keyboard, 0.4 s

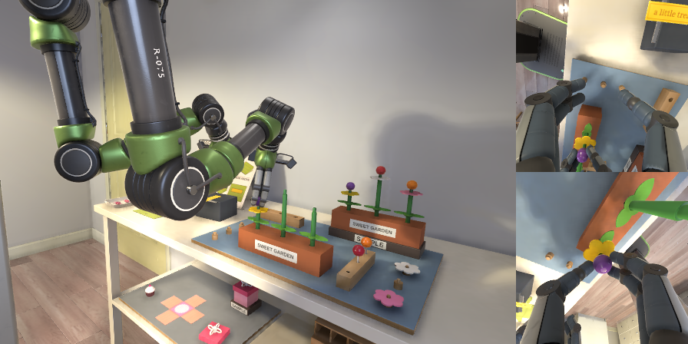R 5 204 776, -15 99 -8, 5 -7 -100, 19, tips 0 -19 145, 12 19 147, -12 14 146. L -117 189 882, -7 100 4, 51 0 86, 47, tips 0 33 145, 12 -31 147, -12 -32 147. Camera 1114, 0 16 99, 100 -3 0

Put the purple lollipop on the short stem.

R> r5 z3 thumb 0 -6 0 index 0 6 1 middle 0 4 1
